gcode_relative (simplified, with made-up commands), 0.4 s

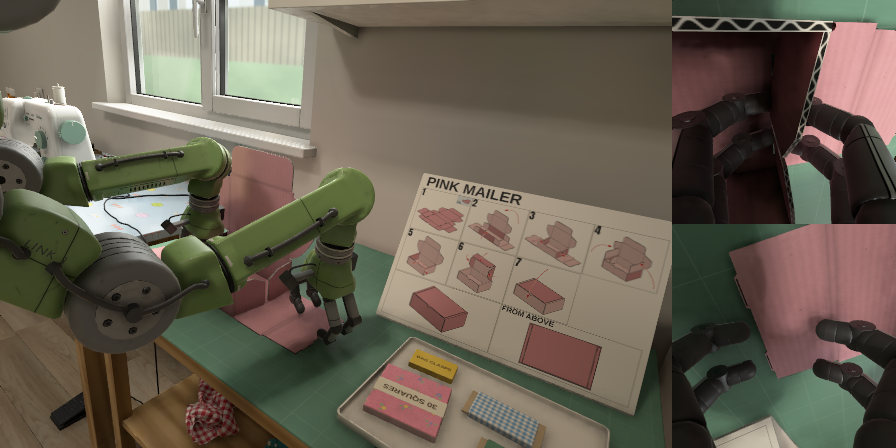R 473 -211 21, 10 20 -98, 19 96 21, 48, tips 18 -32 131, 18 32 131, -18 32 131, -18 -32 131. L 458 135 13, 6 23 -97, -2 97 23, 0, tips 18 -1 138, 18 -16 139, -18 -15 141, -18 1 136. Base. Camera 8 -584 417, 75 57 -33, 63 -77 9

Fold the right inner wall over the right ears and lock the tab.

T1 G91 G1 X1.3 Y1.5 Z-11.1 A1.1 B-1.9 C0.0 S48.0
T2 G91 G1 X-0.1 Y-0.8 Z-1.9
